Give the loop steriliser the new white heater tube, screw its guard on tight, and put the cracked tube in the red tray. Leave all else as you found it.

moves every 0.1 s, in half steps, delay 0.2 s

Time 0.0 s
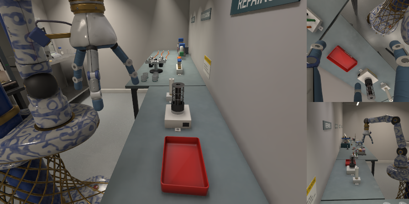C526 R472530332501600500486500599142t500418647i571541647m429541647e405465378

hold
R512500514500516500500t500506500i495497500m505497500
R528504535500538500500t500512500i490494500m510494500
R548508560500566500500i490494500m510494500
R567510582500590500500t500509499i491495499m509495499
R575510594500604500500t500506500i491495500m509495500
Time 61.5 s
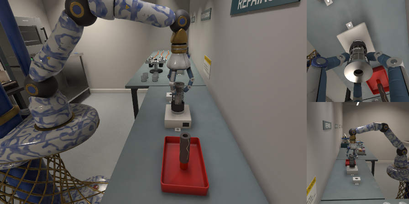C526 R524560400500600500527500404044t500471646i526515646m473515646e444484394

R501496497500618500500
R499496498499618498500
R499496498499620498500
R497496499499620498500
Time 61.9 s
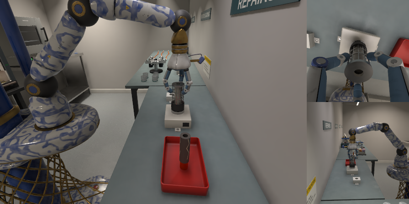C526 R525560400500600500442500418044t500472646i526515646m473515646e444484398

R497496499498612501500i467485482m534484482
R498494501500570500500
hold
hold
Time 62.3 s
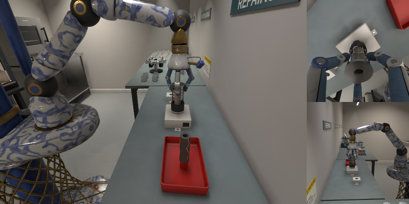C526 R525560399500600500401500488044t500472646i527515646m473515646e444485402

R498496501500500500500
hold
Rt500518493i474488488m526487488
R496494502500496500500t500506498i490496497m509495497
R496494502500494500500t500499500i500500501m499500500
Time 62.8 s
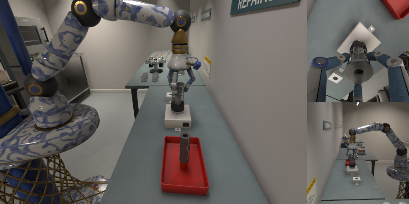C526 R525560399500600500400500492044t500472646i527515646m473516646e445485403

R498496501500494500500t500499500i501501500m499501500
R498496501500494500500t500499500i501501500m499502500
R498498501500492500500t500499499i501501499m499502500
R500500500500486500500t500498499i502501499m498502500
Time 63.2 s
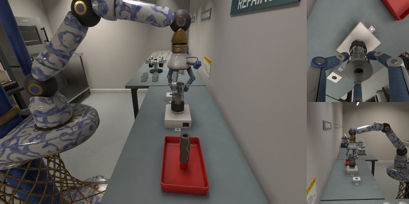C526 R525560399500600500401500489049t500469646i529516647m471516646e444485402

R500500500500470500500t500498499
R499500498500448500500t500498500i501501500
R499500498500420500500t500498501
R500500500500398500500t500498501m499500500
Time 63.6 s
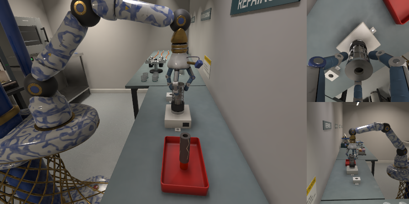C526 R525559400500600500404500472053t500467645i531517646m470518646e444484401

R500500500500388500500t500498501
R500500500501384502500
R500500500501384502500t500499500e502500474
R500500500500384500500t500499500
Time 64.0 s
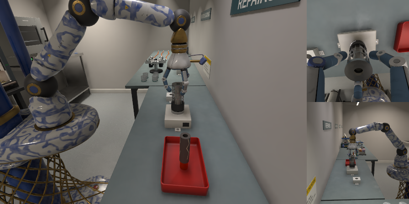C526 R525559399500600500450500413056t500465646i531518646m469518646e444484398

R499498498500386500500
R500498500501386502500
R500500500501384502500
R500500500501384502500
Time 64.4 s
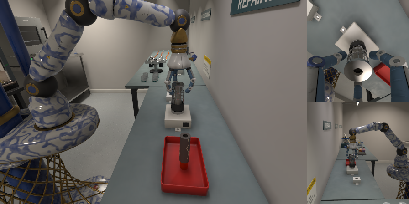C526 R525559399500600500533499406056t500464646i531518646m469518646e444484393

R500500500501384502500
R500500500501384502500
R499500498500386500500e501506472
R500500500500386500500
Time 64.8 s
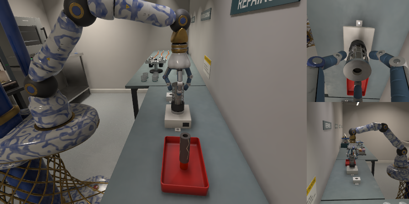C526 R525560399500600500594500465056t500464646i531518646m469518646e445485389

R500500500501384502500
R500500500501384502500
R499500498501386502500
R500498500501384502500
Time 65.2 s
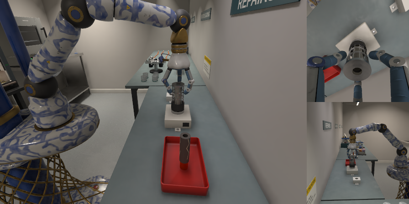C526 R525560399500600500587500549056t500464646i531518646m469518646e445486384

R501500502500384500500
R500500500500386500500
R500500500501386502500
R500500500501384502500
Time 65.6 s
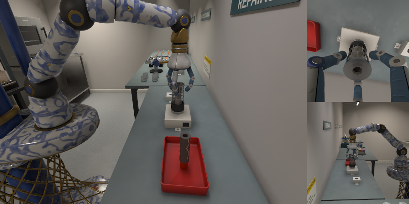C526 R525560400500600500520500598056t500464646i531518646m469518646e446488380

R500500500500384500500e505512472
R500500500500384500500
R499500498501386502500
R500500500501386502500
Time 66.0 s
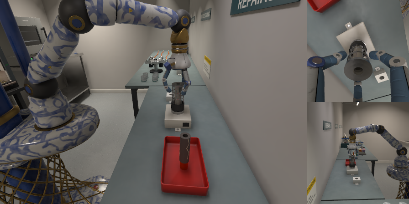C526 R525559399500600500438500579056t500464646i531518646m469518646e447491375

R500498500500384500500
R500500500500392500500
R498500501501432502500
hold
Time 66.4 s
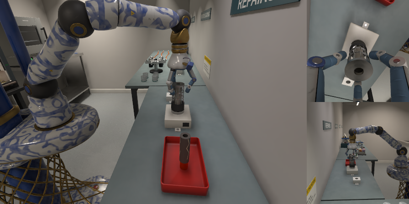C526 R525559399500600500400500505056t500464646i531518646m469518646e449493371

R500500500500496500500
hold
hold
R500498500500504500500t500502500i498499500m502499500
